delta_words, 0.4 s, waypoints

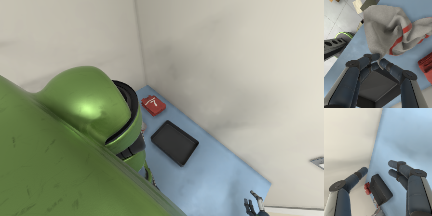R 483 810 10, 18 58 80, -13 82 -56, 46, tips 0 -32 145, 12 31 147, -12 31 147. L -211 822 443, 0 100 0, 17 0 98, 0, tips 0 12 144, 12 -5 146, -12 -4 146. Base. Head 48 52. Camera 1823, 0 79 62, 100 0 0

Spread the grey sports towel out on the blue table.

R down 1 tipaway 0 close 1t500500500i500500500m500501500 L up 40 away 10 tipaway 0t500472484i500523486m500522487 E499500
